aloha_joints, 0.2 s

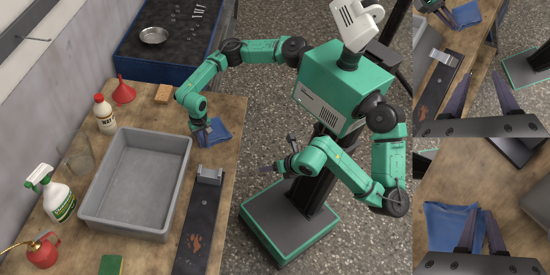R joints 60 58 -70 80 -97 84 -60, 446 -248 25, -9 10 -99, 98 -18 -10, 18. L joints 30 45 -27 136 84 -92 139, 378 55 162, 1 -56 -83, -95 25 -18, 46. Torso joints 840. Camera 933 464 1116, -37 -52 -77, -83 56 2
[0.524, 0.793, -0.472, 2.381, 1.461, -1.612, 2.425, 0.57, 1.053, 1.016, -1.225, 1.398, -1.691, 1.470, -1.052, 0.23, 0.840]

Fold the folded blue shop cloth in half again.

[0.525, 0.792, -0.473, 2.376, 1.462, -1.612, 2.422, 0.57, 1.039, 1.009, -1.229, 1.385, -1.697, 1.449, -1.057, 0.23, 0.840]
